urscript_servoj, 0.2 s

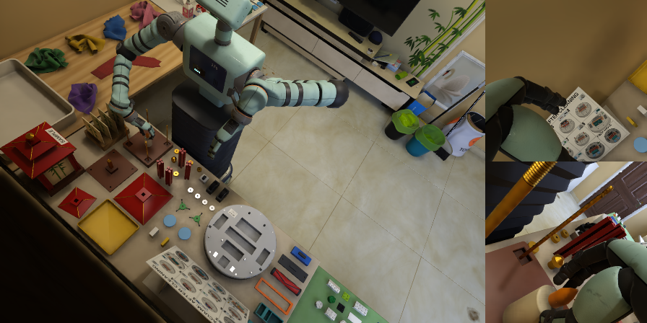R joints 18 44 -41 105 107 -77 -51, 305 -128 104, 1 15 -99, -27 95 15, 27, tips 13 19 104, 20 59 105, 6 59 105. L joints 11 127 19 123 131 -74 68, 365 293 555, 1 0 -100, -100 -1 -1, 81, tips 13 10 103, 18 -89 104, 3 -90 105. Torso joints 355. Base. Camera 822 512 1320, -51 -15 -85, -59 78 22
servoj([0.3187, 0.7736, -0.7198, 1.8355, 1.8649, -1.3384, -0.8822]) # right
rq_move(169) # right
set_thumb([0.013, 0.019, 0.104]) # right
set_index([0.020, 0.059, 0.105]) # right
set_middle([0.006, 0.059, 0.105]) # right
servoj([0.1926, 2.2156, 0.3354, 2.1460, 2.2813, -1.2989, 1.1788]) # left
rq_move(0) # left
set_thumb([0.013, 0.010, 0.103]) # left
set_index([0.018, -0.089, 0.104]) # left
set_middle([0.003, -0.090, 0.105]) # left
set_torso([0.355])
set_base([0.000, 0.000, 0.0000])

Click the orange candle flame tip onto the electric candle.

servoj([0.3554, 0.7806, -0.7519, 1.8603, 1.8182, -1.3563, -0.7932]) # right
rq_move(173) # right
set_thumb([0.012, 0.019, 0.104]) # right
